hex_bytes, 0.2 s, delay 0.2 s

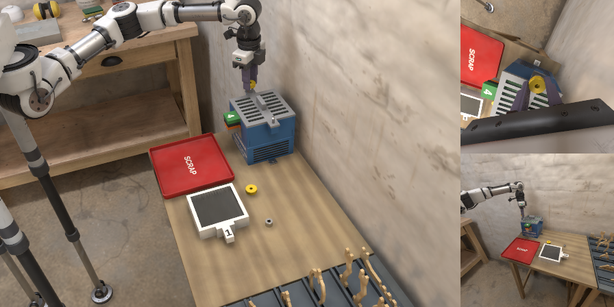R 22 685 1128, 0 100 0, 55 0 83, 30. Base. Camera 865, -4 65 76, 100 6 0

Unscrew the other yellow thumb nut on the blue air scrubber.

7FE80D80081A800CCC979800800800
